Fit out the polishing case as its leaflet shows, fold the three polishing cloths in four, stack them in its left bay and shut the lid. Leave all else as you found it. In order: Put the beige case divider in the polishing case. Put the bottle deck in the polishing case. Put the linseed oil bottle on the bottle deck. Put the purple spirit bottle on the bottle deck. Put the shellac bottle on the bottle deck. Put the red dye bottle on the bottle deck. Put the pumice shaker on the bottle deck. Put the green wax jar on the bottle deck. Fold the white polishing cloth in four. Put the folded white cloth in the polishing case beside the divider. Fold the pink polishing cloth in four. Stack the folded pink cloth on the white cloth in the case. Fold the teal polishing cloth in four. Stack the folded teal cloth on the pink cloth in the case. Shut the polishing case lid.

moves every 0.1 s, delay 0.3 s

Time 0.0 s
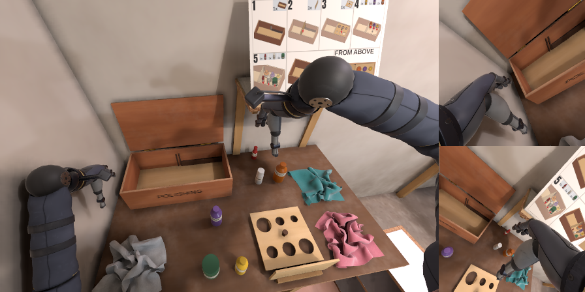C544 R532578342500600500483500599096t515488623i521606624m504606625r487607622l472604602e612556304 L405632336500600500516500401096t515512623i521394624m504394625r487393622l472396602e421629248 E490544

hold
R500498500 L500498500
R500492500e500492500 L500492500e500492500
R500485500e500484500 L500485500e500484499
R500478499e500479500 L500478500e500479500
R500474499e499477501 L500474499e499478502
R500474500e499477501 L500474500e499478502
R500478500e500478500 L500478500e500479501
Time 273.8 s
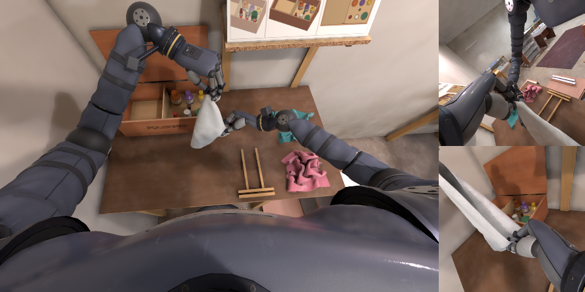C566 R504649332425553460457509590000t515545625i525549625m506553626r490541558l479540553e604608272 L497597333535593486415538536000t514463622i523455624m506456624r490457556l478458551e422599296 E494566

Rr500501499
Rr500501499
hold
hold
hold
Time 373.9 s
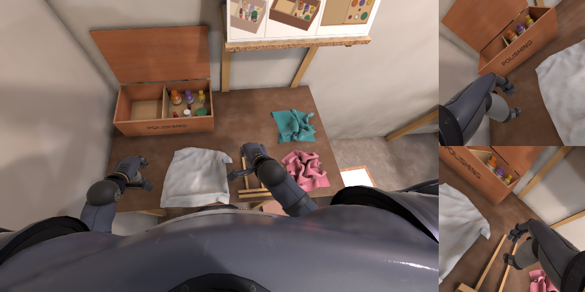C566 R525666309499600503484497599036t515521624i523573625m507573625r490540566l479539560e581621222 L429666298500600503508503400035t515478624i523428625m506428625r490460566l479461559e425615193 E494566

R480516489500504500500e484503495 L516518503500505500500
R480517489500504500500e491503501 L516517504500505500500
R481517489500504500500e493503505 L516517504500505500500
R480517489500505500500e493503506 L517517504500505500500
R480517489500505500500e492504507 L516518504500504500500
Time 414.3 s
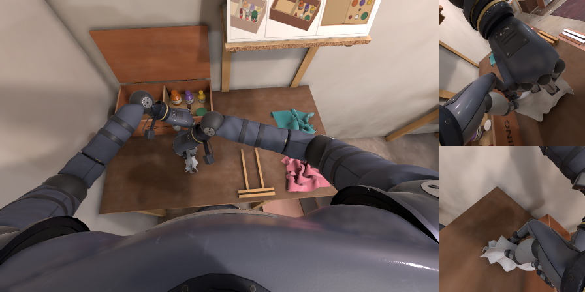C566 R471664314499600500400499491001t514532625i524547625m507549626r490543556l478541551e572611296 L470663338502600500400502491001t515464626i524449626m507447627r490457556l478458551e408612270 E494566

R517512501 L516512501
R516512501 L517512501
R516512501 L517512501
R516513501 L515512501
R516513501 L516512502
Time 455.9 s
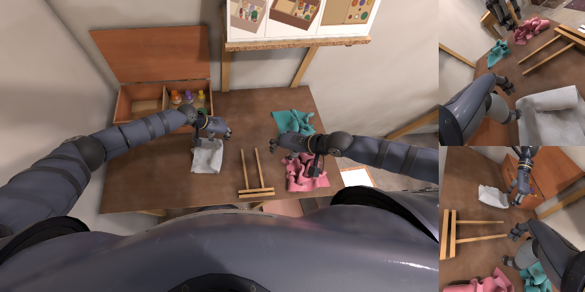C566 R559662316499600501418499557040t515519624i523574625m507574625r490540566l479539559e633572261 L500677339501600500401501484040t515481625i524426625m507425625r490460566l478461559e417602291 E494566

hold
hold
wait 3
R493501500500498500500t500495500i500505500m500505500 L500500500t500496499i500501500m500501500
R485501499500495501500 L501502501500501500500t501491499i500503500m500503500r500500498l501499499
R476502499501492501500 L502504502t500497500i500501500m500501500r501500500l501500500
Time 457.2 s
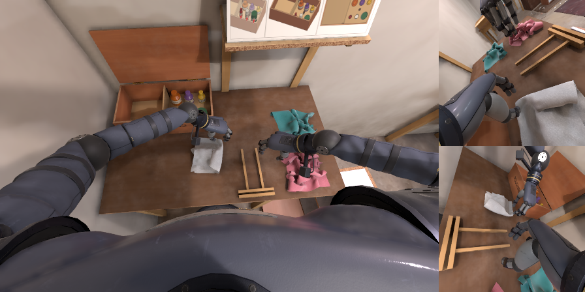C566 R547663315497600501410497544050t515514624i523579625m507579625r490540566l479539559e629581265 L501679340501600500401501490032t515475624i524428625m506428625r490460565l479461559e421602292 E494566

R468505500501490502500 L501507500500501500500
R468506501500490502500 L501506501
R468507502500491501500 L501506501
R467508502500491501500 L501507501e504500501
R468509502501491502500e477516518 L501507500e504500501
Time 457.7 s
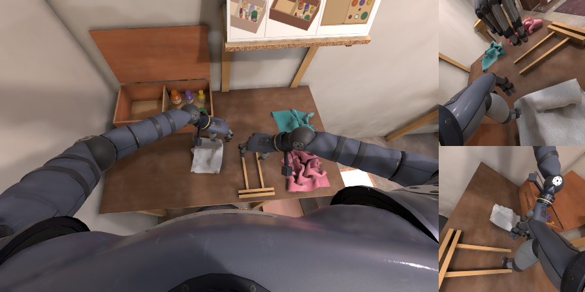C566 R529666315494600501404494526050t515514624i523579625m507579625r490540566l479539559e620593272 L502682341501600500400501491036t515478624i524427625m506428625r490460566l479461560e424604292 E494566

R468509502501492502500 L501506500
R469509502500492502500 L502506500
R469510502500492502500 L501506501
R470513503500493502500 L500507501
R471516503500494501500 L500507500
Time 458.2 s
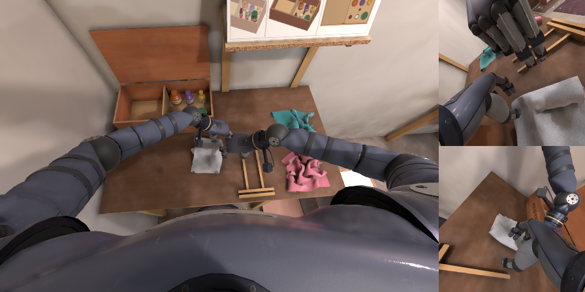C566 R511670316491600501401491510050t515514624i523579625m507579625r490540566l479539559e607602281 L502686341501600500400501491036t515478624i524427625m506428625r490460566l479461560e426605292 E494566

R475520503500495501500 L500507499
R480524502501496502500 L500506500
R487525501501497501500 L500506500
R493522500 L500505500
R498517501 L500504499
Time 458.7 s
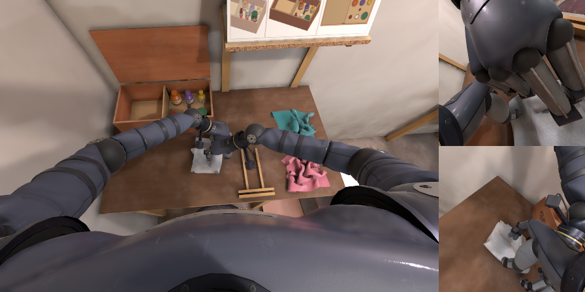C566 R497680318488599500401488499050t515514624i523579625m507579625r490540566l479539559e593609286 L503689341501600500400501491036t515478624i524427625m506428625r490460566l479461560e429606291 E494566

R499513500500500501500 L501502500
R500507500
hold
hold
hold
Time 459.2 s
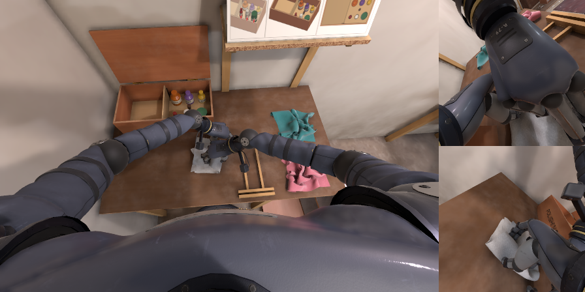C566 R495689318488599500401488498050t515514624i523579625m507579625r490540566l479539559e588612286 L503691341501600500400501491036t515479624i524427625m506428625r490460566l479461560e430606291 E494566

hold
Rt500507500i500495500m500495500 L498502499t500496500i500504500m500504500
R499500500500500499500
Ri500495500m500495500 L497501500t500496500i500504500m500504500
R498500500t500504500i500495500m500495500 Lt500496500i500504500m500504500
R499501500500500499500t500504500i500495500m500495500 L498502500i500504500m500504500
R499501500t500504500i500495500m500495500 L498502499t500497500i500504500m500504500
R499500500500499499500t500504500i500495500m500495500 L497502499t500496500i500504500m500504500
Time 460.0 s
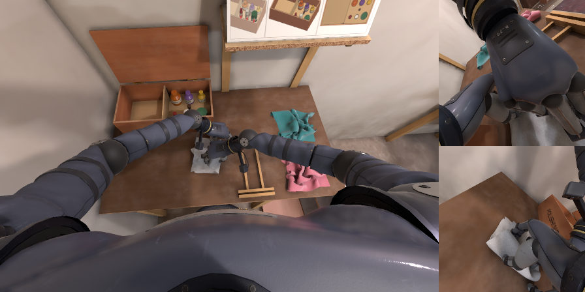C566 R495689318489599500401488498038t515521624i523573625m507574625r490540566l479539559e587612286 L502691341501600500400501491028t515475624i524432625m506432625r490460566l479461560e430606291 E494566

R499500500t500504500i500496500m500495500 L497502499i500504500m500504500
R499500500500500499500t500505500i500495500m500495500 Lt500496500i500505500m500504500
R499500500t500505500i500495500m500495500 L497502500t500496500i500505500m500504500
R498500500t500505500i500495500m500495500 Lt500496500i500505500m500504500
R499501500500499499500t500505500i500495500m500495500 L497502499t500496500i500505500m500505500
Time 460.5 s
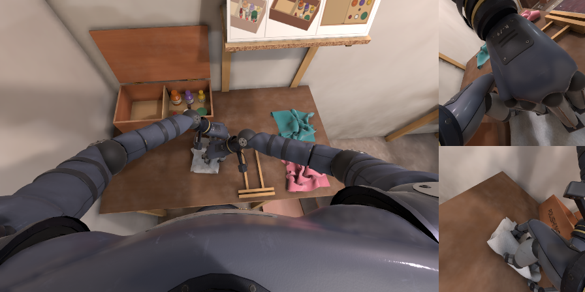C566 R494689318490600500401490497025t515526625i523566625m507565625r490540566l479539559e587612287 L501691341501600500400501491018t515471624i524438625m506438625r490460566l479461560e429606291 E494566

R499501500t501505500i500495500m500495500 L497502499t500496500i500505500m500505500
R499500501500500499500t501505500i500495500m500494500 L497502500t500495500i500506500m500505500
R498500501t500506500i500495500m500494500 L497502500t500496500i500506499m500505500
Rt500506500i500495500m500494500 L497502499t500495500i500507499m500505500
R499500500500500499500t500506500i500494500m500494500 L497502499t500494500i499507499m500506500
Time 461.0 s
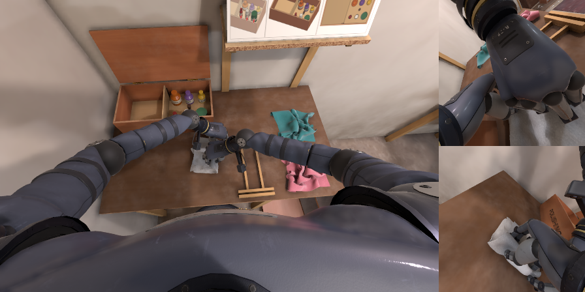C566 R494689318492600500400492497010t515533625i524558626m507558626r490540566l479539559e586613287 L500691341501600500400501491006t515467624i524445626m506445625r490460566l479461560e428607290 E494566

R499500500t500507499i500494499m500494499 L497502500t500497499i499505498m500504499
Rt500509499i500493498m499494499 L497503500t501492498i498505499m499505498l500500499
Rt501511497i499495498m499495497r500500499 Lt501486496i497507498m499507496r500500497l500500497
Rt501516495i498494498m499493496r500500497l500500498 Lt501485495i497508497m499507496l501500497
Rt502518494i497493497m499491495l501500497 Lt501485496r500500497
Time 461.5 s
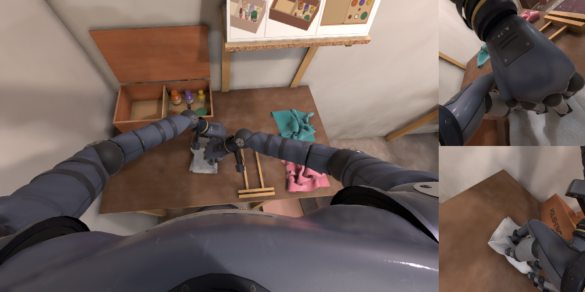C566 R493689318493600500400493497001t515536626i524552626m507552627r490540566l479539559e585613287 L499690341502600500400502491002t515466625i525449626m507449627r490460566l479461560e427607290 E494566

Rr500500497 Li498508497r500500497l501499498
Rr500500497l501501498 Ll500500498
Rr500500497l500500498 Lr500500497l500500498
Rr500500497l500500498 Lr500500497l500500498
Rr500500497l500500498 Ll500499498
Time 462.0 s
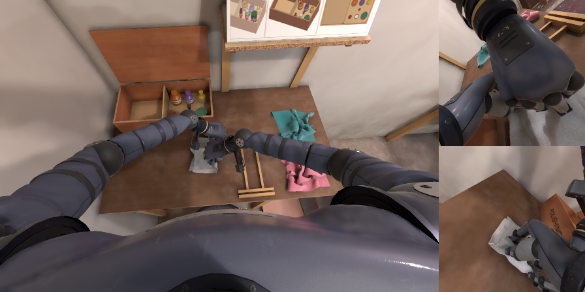C566 R493689318493600500400493497000t514537626i524551626m507552627r490540563l479539556e585613287 L499691341502600500400502491001t515465625i525449626m507449626r490460562l479460556e427607290 E494566

Rl500501498 Lr500499497l500499498
Rr500501498l500501498 L498502499l500499498
R499496500500501499500l500501498 L496498499500502500500
R499491500500502498500r499501499 L494493499500504501500r499499499l500499499
R499485500500503497500r499501499l500501499 L493486500500505501500
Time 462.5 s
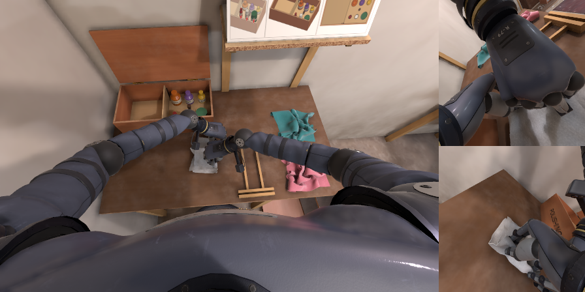C566 R493689318493600500400493497000t514537626i524552626m507552627r491540558l479540553e585613287 L499690341502600500400502491001t515465625i525449626m507449626r490459558l479459552e427607290 E494566

R499480500500504497500 L492481500500506501500r500498499
R499479500501502497500r500501499 L492479500500505500500
R499479499r500501499 L492478500501503500500e483488504
R498479500501499498500r500502499 L493478500
R498479501 L493478500
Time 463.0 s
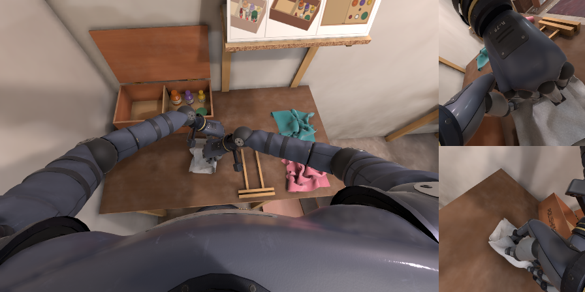C566 R493682318497600500400497502000t514537626i524551626m507552627r490541557l478542551e587611288 L496684341500600500400500499000t514464625i525450626m507449626r490458556l478458551e421603291 E494566

R497479500501498499500 L493479500501499500500
R497479500501497499500 L494478500501498500500
R497479501501497499500 L494478500501497500500
R498479501501497500500 L494478501501497500500
R498480501501497500500 L494478501501497500500
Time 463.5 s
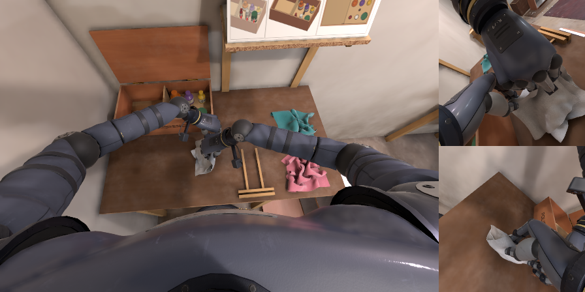C566 R492671317500600502400500499000t514537626i524551626m507552627r490543556l478542551e588609291 L492673341500600502400500500000t514464625i525450626m507449626r490457556l478458551e412598292 E494566

R497479501501497500500 L495478501501497500500
R496479501501498500500 L495478502501497501500
R497480501501498500500 L495478502502498501500
R497482502501498500500 L496480502502499500500
R498485501501499500500 L496484501501499500500e492490502
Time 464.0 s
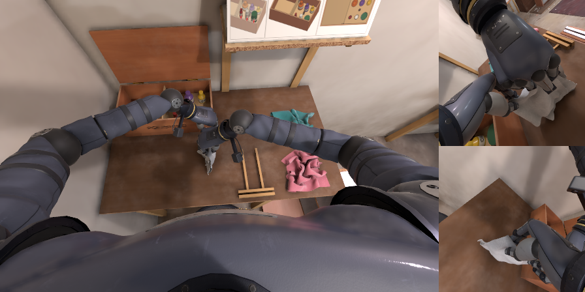C566 R490660318500600504400500494000t514537626i524551626m507552627r490543556l478542551e589606294 L489661341500600504400500494000t514464625i525450626m507449626r490457556l478458551e405593292 E494566

R497488501 L497488500500499500500
R499492501501499500500 L499491500
R499495500 L499496500
hold
R500500500 L500500500
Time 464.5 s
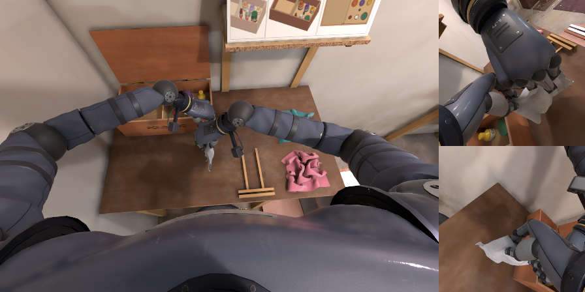C566 R489651319500600506400500492000t515537626i524551626m507552627r490543556l478542551e588604297 L487652342499600506400500491000t514464625i525450626m507449626r490457556l478458551e401589292 E494566

hold
hold
hold
hold
hold
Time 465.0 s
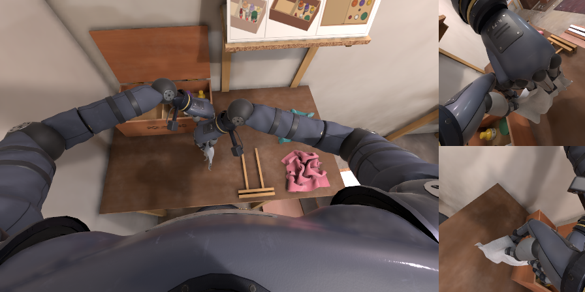C566 R489651319500600507400500491000t515537626i524551626m507552627r490543556l478542551e588603297 L487651342499600506400500491000t514464625i525450626m507449626r490457556l478458551e401589292 E494566

hold
hold
hold
hold
hold
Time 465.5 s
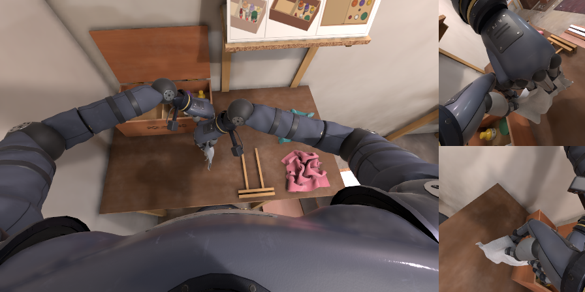C566 R489651319500600507400500491000t515537626i524551626m507552627r490543556l478542551e588603297 L487651342499600506400500492000t514464625i525450626m507449626r490457556l478458551e401589292 E494566

hold
Le501507496
Le505518489
Le509526485
Le511527484
Le514527484
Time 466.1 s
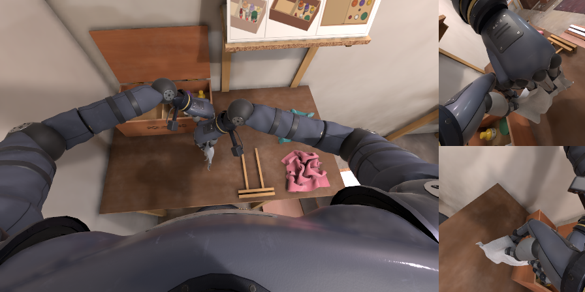C566 R489651319500600507400500491000t515537626i524551626m507552627r490543556l478542551e588603297 L487651342499600506400500492000t514464625i525450626m507449626r490457556l478458551e402592290 E494566

Le516526483
L501500500e519525484
Le521524484
Le523522484
Le525521484
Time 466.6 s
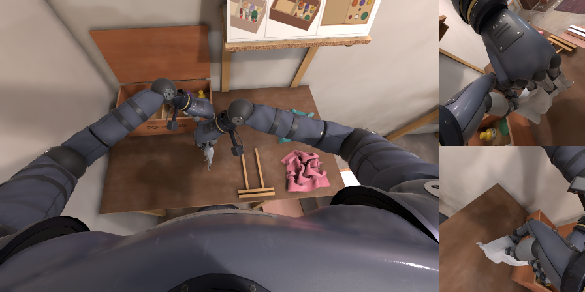C566 R489651319500600507400500491000t515537626i524551626m507552627r490543556l478542551e588603297 L487651342500600506400500491000t514464625i525450626m507449626r490457556l478458551e410606282 E494566

Le526519486
L500500500
Le506504496
hold
hold
